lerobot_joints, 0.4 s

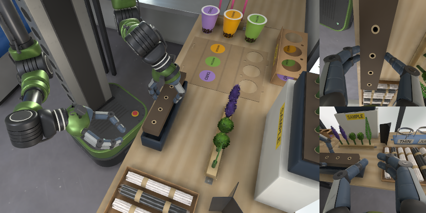R joints 27 5 107 78 -105 33, 582 -234 954, 80 48 -37, 51 -86 0, 21, tips 0 -19 145, 12 18 147, -12 18 147. L joints -32 20 100 -31 -92 -136, 559 -7 895, 0 0 -100, 93 36 0, 52, tips 0 34 145, 12 -34 147, -12 -35 146. Torso joints 576. Base. Camera 901 -387 1524, -42 43 -80, 73 68 -3
{"right_j1.pos": 26.7, "right_j2.pos": 4.8, "right_j3.pos": 106.8, "right_j4.pos": 77.8, "right_j5.pos": -104.8, "right_j6.pos": 33.1, "right_grip.pos": 16, "right_thumb_x.pos": 0.0, "right_thumb_y.pos": -19.2, "right_thumb_z.pos": 145.2, "right_index_x.pos": 11.5, "right_index_y.pos": 18.4, "right_index_z.pos": 146.7, "right_middle_x.pos": -11.5, "right_middle_y.pos": 18.4, "right_middle_z.pos": 146.7, "left_j1.pos": -31.6, "left_j2.pos": 20.3, "left_j3.pos": 99.8, "left_j4.pos": -30.8, "left_j5.pos": -92.4, "left_j6.pos": -136.3, "left_grip.pos": 41, "left_thumb_x.pos": 0.0, "left_thumb_y.pos": 34.1, "left_thumb_z.pos": 145.2, "left_index_x.pos": 11.5, "left_index_y.pos": -34.5, "left_index_z.pos": 146.6, "left_middle_x.pos": -11.5, "left_middle_y.pos": -34.5, "left_middle_z.pos": 146.5, "t1.pos": 576.4, "forward.pos": 0.0, "left.pos": 0.0, "turn_left.pos": 0.0}

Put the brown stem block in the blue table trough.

{"right_j1.pos": 26.7, "right_j2.pos": 4.8, "right_j3.pos": 106.9, "right_j4.pos": 77.8, "right_j5.pos": -104.8, "right_j6.pos": 33.1, "right_grip.pos": 17, "right_thumb_x.pos": 0.0, "right_thumb_y.pos": -19.6, "right_thumb_z.pos": 145.0, "right_index_x.pos": 11.5, "right_index_y.pos": 18.3, "right_index_z.pos": 146.2, "right_middle_x.pos": -11.5, "right_middle_y.pos": 18.3, "right_middle_z.pos": 146.2, "left_j1.pos": -29.1, "left_j2.pos": 20.9, "left_j3.pos": 96.8, "left_j4.pos": -24.9, "left_j5.pos": -92.1, "left_j6.pos": -135.7, "left_grip.pos": 29, "left_thumb_x.pos": 0.0, "left_thumb_y.pos": 18.4, "left_thumb_z.pos": 141.8, "left_index_x.pos": 11.5, "left_index_y.pos": -20.6, "left_index_z.pos": 144.3, "left_middle_x.pos": -11.5, "left_middle_y.pos": -20.7, "left_middle_z.pos": 143.5, "t1.pos": 576.4, "forward.pos": 0.1, "left.pos": 0.0, "turn_left.pos": 0.0}
